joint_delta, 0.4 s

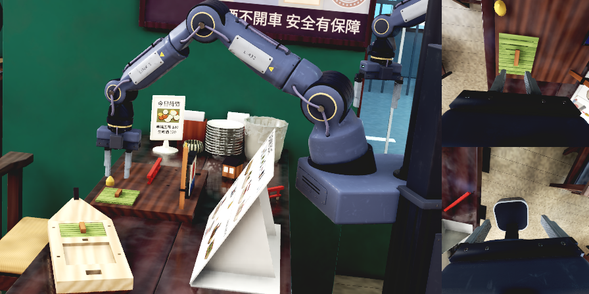R joints -26 20 2 113 -22 59 41, 368 -85 1059, 0 0 -100, 0 -100 0, 110. L joints 54 46 -5 68 -10 48 -69, 352 652 850, 0 0 -100, -31 -95 0, 40. Torso joints 579. Base. Camera -1474 885 1433, 93 -26 -26, -25 -97 8

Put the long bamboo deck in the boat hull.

L487539504476498489506500 B500500500
